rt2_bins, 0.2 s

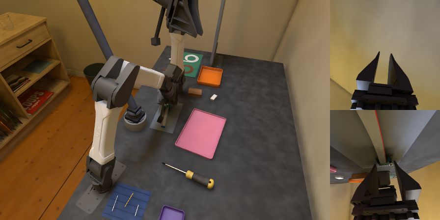R 80 161 17, -20 56 -80, -93 -36 -2, 46. L 226 41 459, 95 -23 -20, 20 97 -16, 27. Camera 411 -483 705, -34 62 -71, 88 48 0

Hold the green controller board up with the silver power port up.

0 125 127 128 127 130 130 130 128 128 128 128 128 128 162
